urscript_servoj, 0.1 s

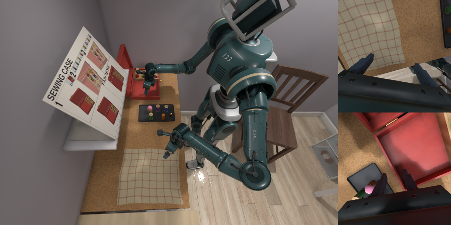R joints 24 9 -23 89 12 -100 38, 495 -166 97, 16 -4 -99, -26 -97 0, 43. L joints 41 76 -67 124 63 -67 20, 354 302 155, 15 -8 -98, -50 -87 -1, 110. Torso joints 508. Base. Camera 431 633 949, -8 -57 -81, -100 5 7
servoj([0.4203, 0.1596, -0.4097, 1.5534, 0.2077, -1.7431, 0.6589]) # right
rq_move(156) # right
servoj([0.7184, 1.3238, -1.1644, 2.1691, 1.0994, -1.1711, 0.3516]) # left
rq_move(0) # left
set_torso([0.508])
set_base([0.000, 0.000, 0.0000])

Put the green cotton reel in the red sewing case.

servoj([0.4291, 0.0658, -0.4767, 1.5316, 0.1438, -1.7579, 0.7322]) # right
